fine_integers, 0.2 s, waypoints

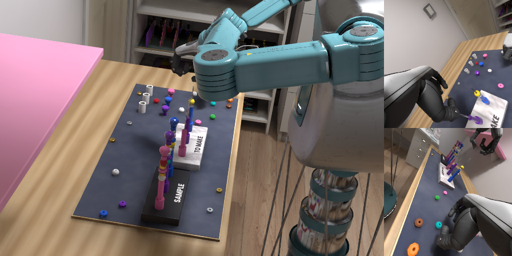R 372 -325 42, 2 3 -100, 49 87 4, 16, tips 17 25 106, 17 69 108, 7 44 74. L 438 -61 208, 4 -2 -100, -90 42 -4, 17, tips 17 -24 106, 17 -69 107, 6 -43 74. Base. Camera 305 1497 939, 6 -87 -49, -99 -12 10
37200,-32545,4176,7980,30293,564,1604,1692,2516,10603,1700,6856,10787,666,4384,7379,43795,-6065,20775,-16739,26326,-543,1655,1746,-2448,10607,1732,-6876,10744,618,-4330,7357,0,0,0

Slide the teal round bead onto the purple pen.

36959,-32417,2983,7452,30434,566,1598,1687,2522,10596,1707,6877,10837,668,4348,7320,47020,3617,20961,-15202,27257,-587,1753,1739,-2457,10601,1729,-6883,10739,619,-4383,7327,-25,48,-1
